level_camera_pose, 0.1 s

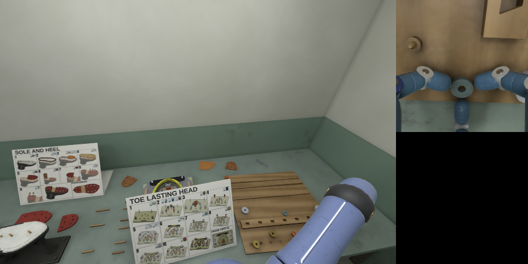R 637 796 390, 0 100 0, 38 0 92, 31, tips 0 -22 133, 21 12 133, -21 12 133. Base. Camera 807, 0 56 83, 100 0 0
R659699347500600500538500592031t500500500i500500500m500500500 B500500500

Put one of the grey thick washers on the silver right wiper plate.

R659699347500600500538500592024t500502499i496498499m504498499
